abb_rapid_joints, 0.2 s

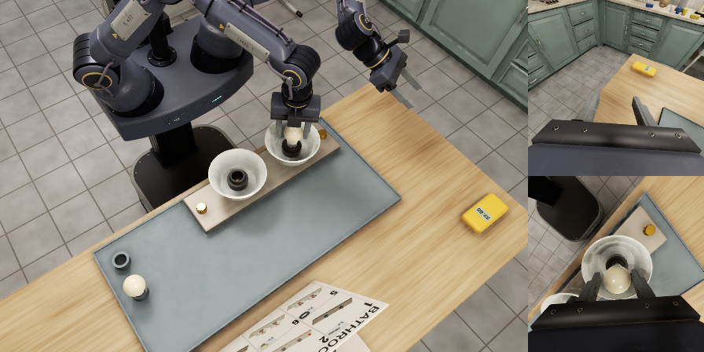R joints -60 60 -41 70 19 70 66, 476 102 137, 0 0 -100, 66 75 0, 55. L joints 66 52 82 108 -126 66 -101, 583 404 178, 74 38 -56, 46 -89 0, 60. Torso joints 530. Base. Camera 948 -348 1006, -41 31 -86, 59 80 1
T_ROB_R: MoveAbsJ [-60.1,60.0,-40.9,70.5,18.9,70.2,65.8], vmax, fine, tool0;
T_ROB_R: g_MoveTo 55.3;
T_ROB_L: MoveAbsJ [66.4,52.3,82.4,107.6,-126.5,65.5,-100.8], vmax, fine, tool0;
T_ROB_L: g_MoveTo 59.5;
Set_torso [530.0];
Set_base [0.0,0.0,0.0];

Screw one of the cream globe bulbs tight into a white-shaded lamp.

T_ROB_R: MoveAbsJ [-57.0,57.8,-34.3,70.6,12.6,69.2,40.7], vmax, fine, tool0;
